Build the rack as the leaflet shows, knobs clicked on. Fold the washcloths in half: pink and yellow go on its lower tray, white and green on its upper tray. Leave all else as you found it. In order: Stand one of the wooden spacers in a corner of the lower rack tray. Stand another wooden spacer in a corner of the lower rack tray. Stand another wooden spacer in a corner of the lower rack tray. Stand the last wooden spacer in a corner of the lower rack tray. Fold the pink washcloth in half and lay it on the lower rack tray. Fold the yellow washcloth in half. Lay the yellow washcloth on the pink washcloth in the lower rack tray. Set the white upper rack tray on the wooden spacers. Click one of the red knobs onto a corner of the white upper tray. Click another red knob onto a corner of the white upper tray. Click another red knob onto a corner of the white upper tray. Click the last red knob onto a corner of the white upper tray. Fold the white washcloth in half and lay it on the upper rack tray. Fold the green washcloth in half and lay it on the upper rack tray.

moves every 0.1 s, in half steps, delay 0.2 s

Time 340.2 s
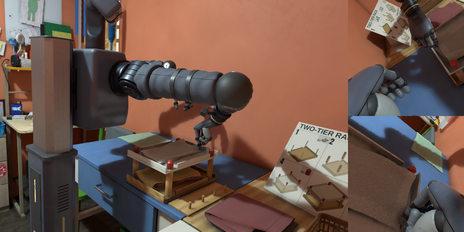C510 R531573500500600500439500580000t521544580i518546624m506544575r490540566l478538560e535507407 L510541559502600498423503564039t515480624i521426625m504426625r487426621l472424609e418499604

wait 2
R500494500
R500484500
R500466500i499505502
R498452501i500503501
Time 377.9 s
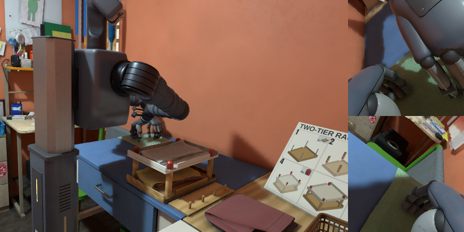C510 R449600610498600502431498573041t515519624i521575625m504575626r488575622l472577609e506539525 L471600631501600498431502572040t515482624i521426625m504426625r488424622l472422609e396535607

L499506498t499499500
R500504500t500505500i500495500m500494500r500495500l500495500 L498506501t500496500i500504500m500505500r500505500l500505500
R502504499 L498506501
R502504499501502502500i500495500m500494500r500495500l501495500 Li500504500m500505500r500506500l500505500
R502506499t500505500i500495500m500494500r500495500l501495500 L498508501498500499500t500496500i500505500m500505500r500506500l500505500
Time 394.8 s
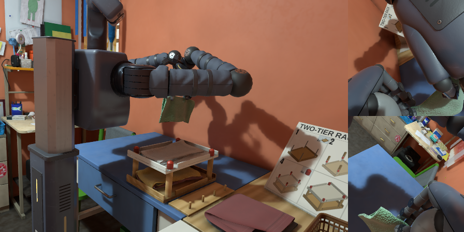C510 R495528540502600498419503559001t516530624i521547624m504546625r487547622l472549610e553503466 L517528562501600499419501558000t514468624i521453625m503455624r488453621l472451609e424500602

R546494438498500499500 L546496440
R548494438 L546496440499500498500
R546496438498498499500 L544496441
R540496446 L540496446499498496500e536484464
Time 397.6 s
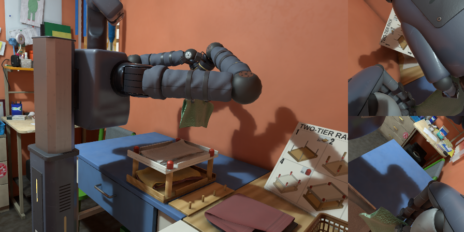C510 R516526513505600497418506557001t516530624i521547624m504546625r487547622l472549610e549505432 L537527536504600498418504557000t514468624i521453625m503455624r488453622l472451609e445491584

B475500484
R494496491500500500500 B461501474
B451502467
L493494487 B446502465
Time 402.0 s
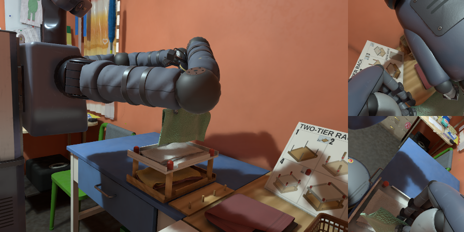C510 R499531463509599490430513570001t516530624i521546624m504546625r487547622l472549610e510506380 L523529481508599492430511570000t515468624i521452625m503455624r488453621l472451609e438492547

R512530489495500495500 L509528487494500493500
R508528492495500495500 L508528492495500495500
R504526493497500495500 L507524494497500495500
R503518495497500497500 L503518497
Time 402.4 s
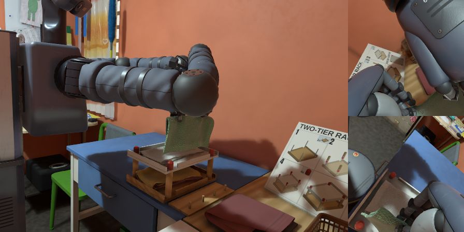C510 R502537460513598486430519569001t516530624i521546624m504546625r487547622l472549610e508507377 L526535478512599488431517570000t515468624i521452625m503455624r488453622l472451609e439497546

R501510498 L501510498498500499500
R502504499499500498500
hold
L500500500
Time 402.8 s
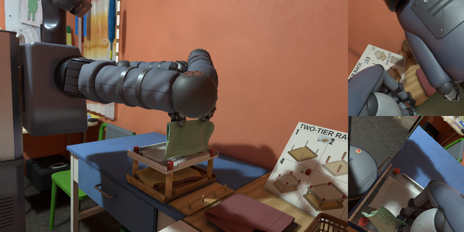C510 R503541459514598485431521569001t516530624i521546624m504546625r487547622l472549610e508508376 L527538477514598486431520570000t515468624i521452625m503455624r488453622l472451609e439501546

hold
hold
L498500501
Le500490500
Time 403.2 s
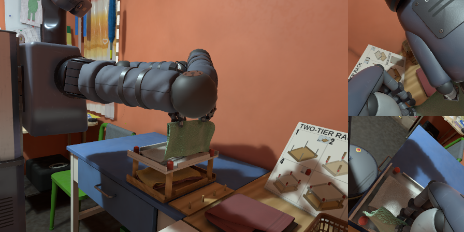C510 R503541459515598485431521569001t516530624i521546624m504546625r487547622l472549610e508508376 L528538477514598486431520570000t515468624i521452625m503455624r488453622l472451609e440501546

hold
hold
hold
hold
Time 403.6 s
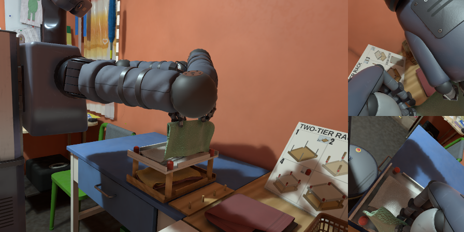C510 R503541459515598485431521569001t516530624i521546624m504546625r487547622l472549610e508508376 L527538477514598486431520570000t515468624i521452625m503455624r488453622l472451609e439500546

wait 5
R498504501 L500504500
R498510501498500499500 L500510500499500498500
R498518501497500497500 L499518502497500497500
R497526503495500495500 L497526505495500495500
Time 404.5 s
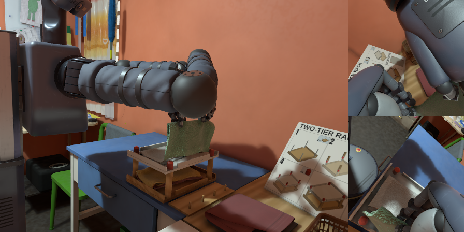C510 R503541459515598485431521569001t516530624i521546624m504546625r487547622l472549610e508508376 L527538477514598486431520570000t515468624i521452625m503455624r488453621l472451609e439500546

R495530505495500495500 L493528506495500495500
R492528508495500495500 L490526509495500495500
R485522512494500493500 L485522514495500495500
R482516517 L482516519495500495500
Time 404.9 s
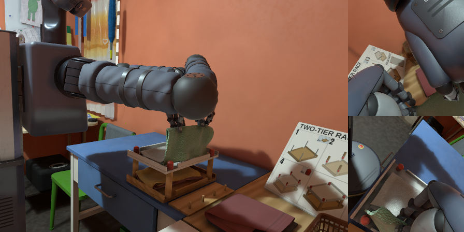C510 R502547459518597481431526568001t516530624i521546624m504546625r487547622l472549610e508509377 L527544478517597483432524569000t515468624i521452625m503455624r488453622l472451609e438504549

R480512520497500497500 L478512520497500495500
R482510517497500495500 L479510522497500497500
R482512517497500495500 L479510522497500497500
R480512520497500497500 L478512520497500497500
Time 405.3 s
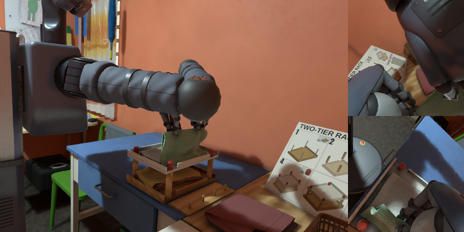C510 R499551462521595478432530567000t516530624i521546624m504545625r487547622l472549610e511510382 L523548481521596479433529568000t515467624i521452625m503455624r488453622l472451609e434508555

R478512520497500497500e514500529 L478512520495500497500e478506526
R478512518495500497500 L480512520495500497500e479506524
R480510518497500497500 L480512520497500497500
R482510517497500497500 L478514520497500497500
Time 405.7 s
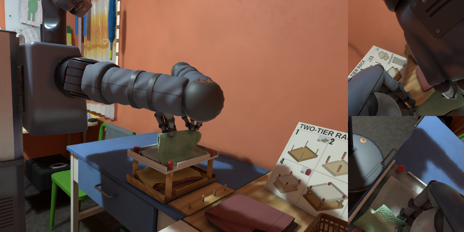C510 R495553466524594476434534566001t516530624i521546624m504546625r487547622l472549610e514511388 L519550486523594477433533567000t515467624i521452625m503455624r488453622l472451609e429510562

R482512517497500497500 L478512520497500497500
R482514517497500497500 L478514520497500497500
R480516518497500497500 L480514520497500497500
R480516518497500497500 L480516520497500497500
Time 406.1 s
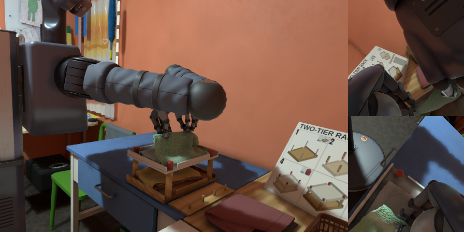C510 R491556470527593473434538565001t516530624i521546624m504546625r487547622l472549610e517512395 L514553490526593474434536566000t515467624i521452625m503455624r488453622l472451609e424513567

R482516517497500497500 L482518517497500497500
R481516515497500497500 L482518517498500499500
R483516515 L482518517498500499500
R483516515499500498500 L482518517497500497500
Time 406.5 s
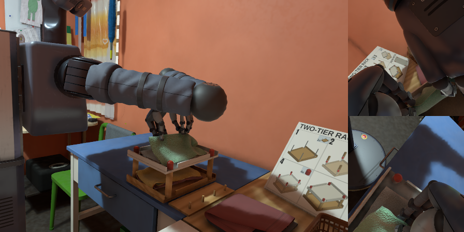C510 R487559474529591471435541564001t516530624i521546624m504546625r487547622l472549610e519514402 L510556494529592472435540565000t515467624i521452625m503455625r488453622l472451609e418517571

R483518515498500499500 L482520517
R483518515497500497500 L484520517498502499500
R483518515 L484520517
R485520514 L483520515
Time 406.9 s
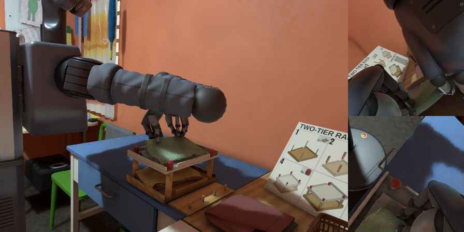C510 R483563477530590469436543564001t516530624i521546624m504546625r487547622l472549610e520516408 L506560498530591471436542564000t515467624i521451625m503455625r488453622l472451609e413521575

R487520512 L487518512e486506508
R488516509 L490518509
R491510506 L492512508
R495506503 L495508505
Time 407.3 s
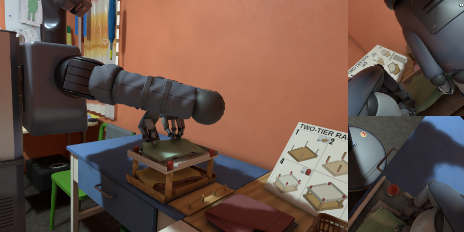C510 R480567480531590468437545563001t516530624i521546624m504546625r487547622l472549610e520519414 L503564501530590470436543564000t515467624i521451625m503455625r488453621l472451609e409524576

hold
hold
R500500500
hold
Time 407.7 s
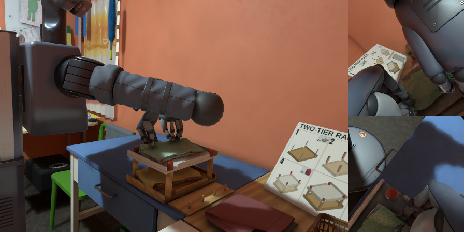C510 R479569481531590469437544563001t516530624i521546624m504546625r487547622l472549610e520520415 L502567502530590470436543564000t515467624i521451625m503455625r488453621l472451609e408526577

Rt505543480m501490494 L498500501t506459479
R499500498501500502500t503535486i498488494m501497497r500504500l500504500 Lt504468486i498515492m501503496r499496501l499496500
R499498498503500503500t501515496i499505500m500509500r500511500l499509500 L498498501502500501500t501488496i500496500m500490500r499489501l499490501
R501498498t499501499i499510500m499516500r500514500l500515500 Lt500502500i499492499m500484501r500485501l500484500
R501498498t499497499i500516500m499516500r501510500 L500498500t500505500i499485500m501486500r501490500l500488500
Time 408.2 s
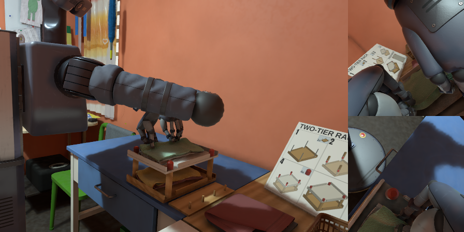C510 R479569481530590469436543563002t516531625i521548625m505548625r487549622l472551609e520520415 L502567502530591470436542564000t515466624i521450625m503452625r487451622l472449609e407525577

R502498499t500495500i501515500m499512500r500508500l500508500 L499498502t500508501i499486499m501488500r500492499l501494499
R502496499i501510500m500504500l501504500 L497496503t500505501i500491501m501495501r500496499l501496500
R502496499i500502500 Lt500501501i500498501m500499501
R501496498t500495500i500503500m500504500r500506500l501506500 L498496501t500504500i501497500m500496500r500494500l500493500
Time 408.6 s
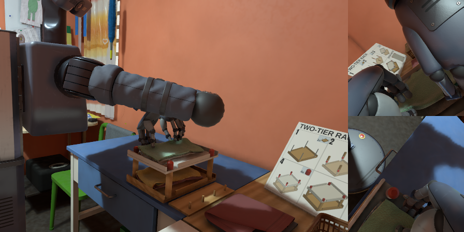C510 R479569481530591470436542564020t515530624i521565625m504565625r488563622l472565610e520520413 L501566502529591471436542565020t515471624i520435625m504435625r488437622l472436609e408525577

R501492498 L499492502502500501500t500504500
R500488500502500501500 L501488502503500503500i500497500
R498484501 L500484500
R498482501501500502500t500498500i500502500m500502500r500502500l500502500 L498480499t500502500i500498500m500498500r500498500l500498500
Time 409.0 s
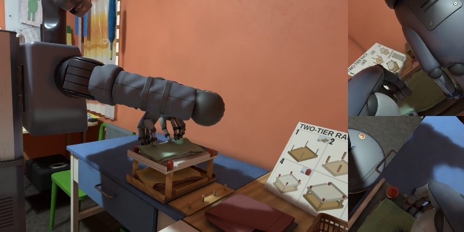C510 R480568481530591470436542564027t515526624i521568625m504568625r487568622l473570610e520519413 L501565503529591471436541565026t515474624i521432625m504432625r487432622l472430609e407523578

R499478502503500503500 L496476501503500503500
R499472502506500507500t500495500i500504500m500505500r500505500l500505500 L499472502506498507500t500504500i500497500m500497500r500497500l500497500
R499462502511500510500 L499462502511500510500t500504500i500496500m500496500r500496500l500496500
R497454503514500513500t500495500i500504500m500504500r500505500l500505500e499480473 L497454503514500513500t500504500r500496500e517438494
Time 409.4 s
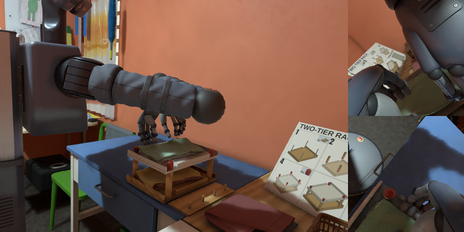C510 R479563481527592472435539565033t515523624i521571625m504571625r487571622l473573610e520518412 L501560503527593473435538566032t515476624i521430625m504429625r487429622l472427609e408520578

R497454505514500515500t500496500i500504500m500504500r500504500l500504500 L499452502514500515500t500505500i500495500m500495500r500495500l500495500
R500456506514500515500t500495500i500505500m500504500r500504500l500504500 L499456504514500515500m500497500
R502460506512500513500t500495500i500505500m500505500r500505500l500505500 L502460506514500513500t501506500i500494500m500495500r500494500l500494500
R502464506512500513500 L502462506514500513500t501503500i500497500m500497500r500497500l500497500
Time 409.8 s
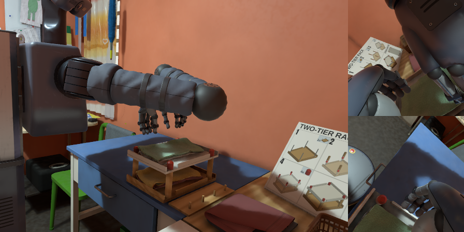C510 R478554483518597482431526568044t515518624i521576625m504576625r487577622l473579610e520514407 L500551504517597483431524569042t514482625i521424625m504424625r487424622l472422609e411508577

R500464508514500513500t500495500i500505500m500505500r500505500l500505500 L500462508514500515500t500506500i500494500m500494500r500494500l501496500
R500466508514502513500 L500464506514500515500t500503500i500497500m500497500r500497500l500497500
R502470506512502513500t500494500i500505500m500505500r500505500l500503500 L502468506511500512500t500506500i500494500m500494500r500494500l501496500
R501474504511500512500t501497500m500503500r500503500l500502500 L503472503511500510500t500503500i500497500m500497500r500497500l500497500
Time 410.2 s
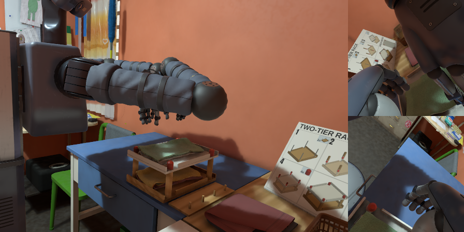C510 R478545485508599492430512570055t514512624i521582625m504582625r487583622l472585610e519513402 L500543506507600493429510570053t515487625i521419625m504419625r487418622l473416609e415499574

R501480504508500508500t501497500i500503500m500503500r500503500l500503499 L501480504508500508500t500504500i500496500m500496500r500496500l500497500e512472484
R501488502 L501488502505500505500e506480490
R500496500501500502500 Ll500498500
hold
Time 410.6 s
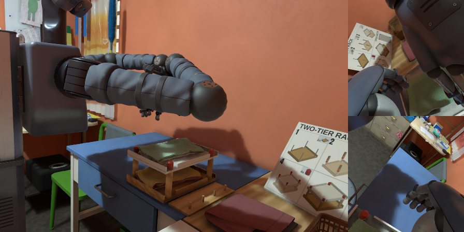C510 R478540486501600499430501571063t515508624i521586625m504586625r487587622l472588609e518513398 L500538507500600500429500571062t515492625i521414625m504414625r487413622l472412609e418492570

R499500502
hold
Rt500499500i500501500m500501500r500501500l500499501 L498500501t500501500
R496500507 L490500511
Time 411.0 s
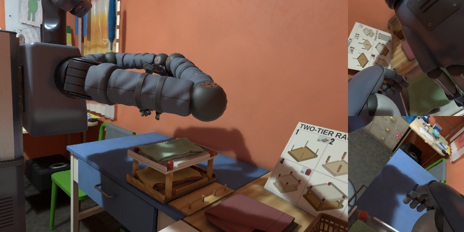C510 R478540486500600499429501571064t515507624i521586625m504587625r487587622l472590609e518513398 L500537507499600501429499571064t515493625i521413625m504413625r487412622l473411609e419491570

R489502520t500497500i500502500m500502500r500502500l500501500 L480500526t500503500i500498500m500498500r500498500l500498499
R479502539500502500500l500502499 L461502549500498500500
R471502555t500497500i500503500m500503500r500503500l500503499 L444504570t500503500i500496500m500496500r500497500l500496499e430506549
R467504562500502500500l500503499 L436506581498496501500e420506550
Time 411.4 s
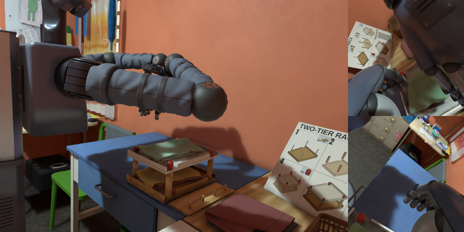C510 R477540489500600499430501571067t515506624i521588625m504588625r487588622l472590609e519514401 L497537511500600501429499571067t515494625i521412625m504412625r487411622l473412609e416492572

R467504562500504500500t500498500i500502500m501502500r500502500 L436506581t500503500i500497500m500496500r500497500l499494498
R468502560502504499500t500497500i500503500m501503500r500503500l500503499e506496569 L437504576500498500500i500498500m500498500
R470502558502504499500l500502499e501492568 L439502574501498502500t500504500i500497500m500497500r500496500l499496498
R470504558t500497500i500503500m500503500r500503500l500503499 L437504576501496502500
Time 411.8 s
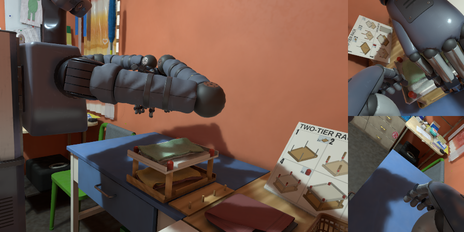C510 R469541502500600499431501573072t515503624i521590625m504591625r487591622l472593608e521514417 L483539529500600500427500569074t515497625i521408625m504408625r487408622l473408608e399494583

R470504560500502500500 L438506578t500504500i500497500m500497500r500496500l500497499
R469504562500504500500t500496500i500503500m500503500r500503500l500504498 L438506578501498502500t500502500l500496498
R469502562t500497500 L440504578500498500500t500503500i500497500m500497500r500497500l500494498e422512510
R468504558502502499500t500496500i500503500m500504500r500504499l500503499 L440504578500496500500e423510506
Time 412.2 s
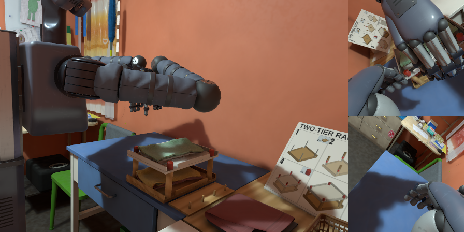C510 R463542515500600499433501574079t515500624i521594625m504594625r487594622l472595607e521513432 L469540546500600500426500567081t515502625i521405625m504405625r487404622l473406608e381497589

R470504558502504499500 L437504576t500503500i500496500m500496500r500497500l499495498e424508501
R470502560t500497500i499503500m500503500r500503500l499506498 L437506576501498502500
R468504560500502500500i499503500m500502500r500502500 L438506578501496502500t500503500i500497500m500496500r500497500l500498499
R468504560500504500500t500497500i500503500m500503500r500503500l500504498 L440504578m500498500
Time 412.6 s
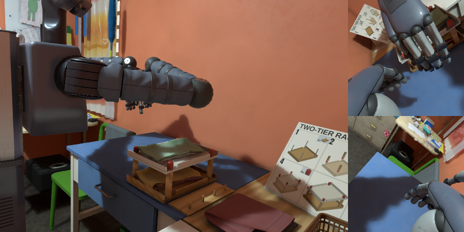C510 R456543529500600499435501576087t515496624i521597625m504598625r487598621l473596606e517513447 L455541563500600501424500565088t515505625i521401625m504402625r487401622l472401605e363500590

R468504560i500502500e475490554 L440504578500498500500t500503499i500498500m500497500r500497500l500498499
R470502560502504499500t500497500i500503500m500503500r500503500l500502499 L440504578500496500500
R470502558m500503500 L437504576t500503499i500497499m500497500r500496500l500497499
R470504558502502499500t500498500i500502500m500503501r500503500l500502499 L437506576501498502500
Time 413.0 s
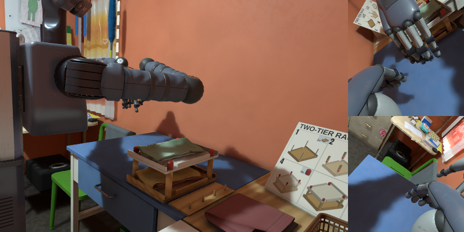C510 R449544543500600498436501577094t515492624i521601625m504601625r487602621l472601604e512512461 L442542580500600500423500564095t515508624i521398625m504398625r487398622l472399604e349503589

R470504560502504499500t500498499i500502499m500503500r500503500 L439504576501498502500m500498500l500498499
R473504555t500498499m500503500l500502499 L446504570502496501500t501502500i500498500m500498500r501499500e475496490
R477502545r500502500 L453504558
R483500531502502501500t500499500i500504499 L467500540r500499500l500499499
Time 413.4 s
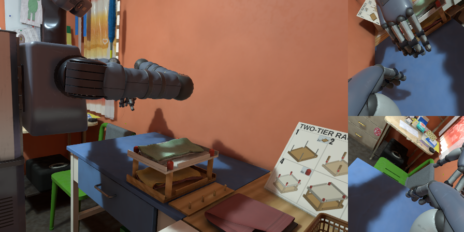C510 R442544556501600499438501579096t515489623i521603625m504605625r487605621l472603603e504511473 L428543597500600500421500562096t515511623i521396624m504396625r487394622l472397603e340505586

R490500517 L481500523m500499500
R498500507 L494500510
R500500500500500500500 L501500502
hold
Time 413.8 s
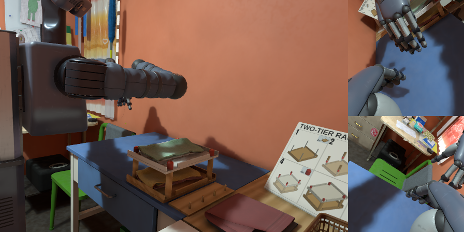C510 R439545562500600500439500579096t515488623i521604625m504606625r487607621l472604602e499511479 L421543605500600501421499561096t516512623i521394624m504394625r487393622l472398603e337504585

hold
hold
hold
hold
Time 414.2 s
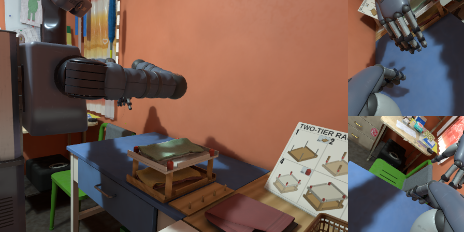C510 R439545562500600499439500579096t515488623i521605625m504606625r487607621l472604602e498511479 L421543605499600501421499561096t516512623i521394624m504394625r487393622l473399604e337504585

hold
hold
hold
R500500500
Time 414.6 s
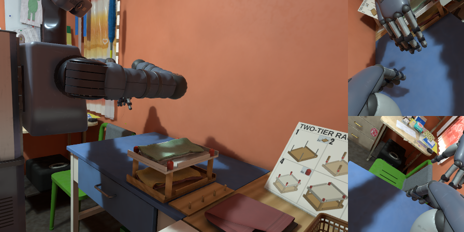C510 R439545562500600500439500579096t515488623i521605625m504606625r487607621l472604602e499511479 L422543605499600501421499561096t516512623i521394624m504394625r487393622l473399604e337504585

done
